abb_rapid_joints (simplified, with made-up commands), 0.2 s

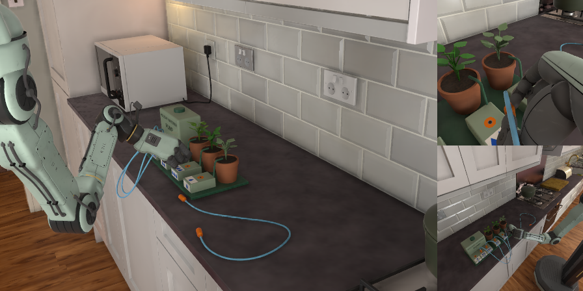R joints -36 22 98 -51 -99 108, 658 203 78, 58 9 -81, 21 -98 4, 2, tips 22 40 129, 25 69 131, 8 54 76, -14 51 68. Torso joints 672. Base. Camera -238 -924 711, 64 67 -38, 71 -70 -6
MoveAbsJ [-36.4,21.7,97.8,-50.7,-99.0,108.2], v10, fine, tool0;
g_MoveTo 2.2;
Set_thumb [21.9,40.0,128.8];
Set_index [24.5,68.8,130.8];
Set_middle [7.9,53.8,75.8];
Set_ring [-13.5,51.4,67.6];
Set_torso [671.7];
Set_base [0.0,0.0,0.0];

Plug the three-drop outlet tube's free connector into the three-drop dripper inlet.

MoveAbsJ [-35.3,23.4,94.1,-49.5,-96.5,109.2], v150, fine, tool0;
g_MoveTo 0.0;
Set_thumb [23.0,49.9,123.9];
Set_index [26.3,59.4,125.8];
Set_middle [7.9,53.4,76.2];
Set_ring [-13.5,50.6,68.1];
Set_base [-0.1,0.0,0.0];
